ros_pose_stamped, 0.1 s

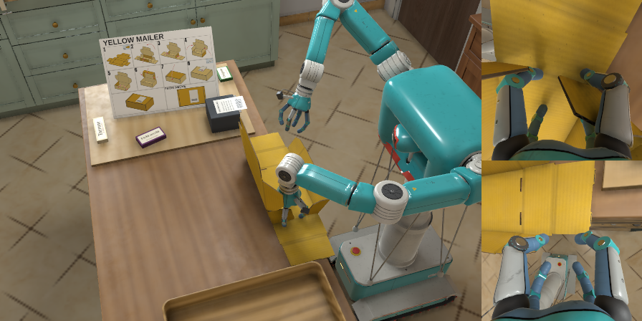R 455 -241 62, 40 24 -88, -62 -64 -46, 55, tips 0 -34 123, 35 0 123, 0 34 123, -34 0 123. L 590 97 19, 0 1 -100, 50 87 1, 75, tips 0 44 123, 44 0 123, 0 -44 123, -44 0 123. Base. Camera 986 1000 1329, -18 -65 -73, -96 28 -2
right_pose: {position: {x: 0.4546, y: -0.2405, z: 0.0623}, orientation: {x: -0.893, y: 0.379, z: -0.140, w: 0.196}}
right_gripper: {position: 0.0553}
right_thumb: {thumb_x: 0.0000, thumb_y: -0.0344, thumb_z: 0.1234}
right_index: {index_x: 0.0346, index_y: 0.0000, index_z: 0.1234}
right_middle: {middle_x: 0.0000, middle_y: 0.0343, middle_z: 0.1229}
right_ring: {ring_x: -0.0345, ring_y: 0.0000, ring_z: 0.1234}
left_pose: {position: {x: 0.5904, y: 0.0969, z: 0.0194}, orientation: {x: -0.259, y: -0.966, z: -0.003, w: 0.002}}
left_gripper: {position: 0.0751}
left_thumb: {thumb_x: 0.0000, thumb_y: 0.0444, thumb_z: 0.1227}
left_index: {index_x: 0.0444, index_y: 0.0000, index_z: 0.1228}
left_middle: {middle_x: 0.0000, middle_y: -0.0441, middle_z: 0.1228}
left_ring: {ring_x: -0.0442, ring_y: 0.0000, ring_z: 0.1232}
base: {forward: 0.0000, left: 0.0000, turn_left: 0.000}

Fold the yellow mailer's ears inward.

right_pose: {position: {x: 0.4541, y: -0.2398, z: 0.0627}, orientation: {x: -0.892, y: 0.379, z: -0.140, w: 0.201}}
right_thumb: {thumb_x: 0.0000, thumb_y: -0.0348, thumb_z: 0.1230}
right_index: {index_x: 0.0344, index_y: 0.0000, index_z: 0.1235}
right_middle: {middle_x: 0.0000, middle_y: 0.0346, middle_z: 0.1229}
right_ring: {ring_x: -0.0342, ring_y: 0.0000, ring_z: 0.1234}
left_pose: {position: {x: 0.5896, y: 0.0965, z: 0.0201}, orientation: {x: -0.259, y: -0.966, z: -0.003, w: 0.002}}
left_gripper: {position: 0.0759}
left_index: {index_x: 0.0444, index_y: 0.0000, index_z: 0.1227}
left_middle: {middle_x: 0.0000, middle_y: -0.0450, middle_z: 0.1226}
left_ring: {ring_x: -0.0451, ring_y: 0.0000, ring_z: 0.1230}
base: {forward: 0.0000, left: 0.0000, turn_left: -0.001}
